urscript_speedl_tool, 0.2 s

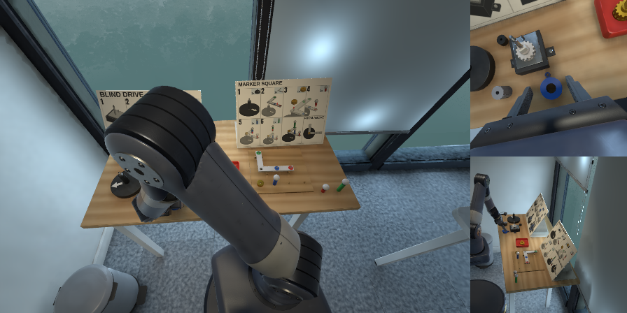R -229 667 319, -5 87 49, 100 1 8, 69. Head -14 52. Camera 719, 0 79 62, 100 0 0

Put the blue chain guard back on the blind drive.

speedl(in_tool([-0.033, 0.002, 0.055, 0.00, 0.00, 0.00]), a=5)
rq_move(101)
set_head([0.00, 0.00])
